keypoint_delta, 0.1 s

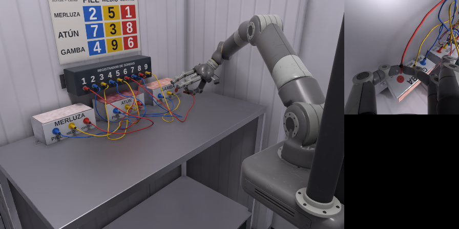R 68 427 1315, -69 72 -13, -54 -62 -57, 4, tips 0 -15 159, 30 108 171, 0 12 161, -30 95 176. Base. Camera 475, -1 39 92, 100 2 0

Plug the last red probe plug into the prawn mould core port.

R497501501497497500502503505t500513491i500499501m500481488r500497501 B500500500
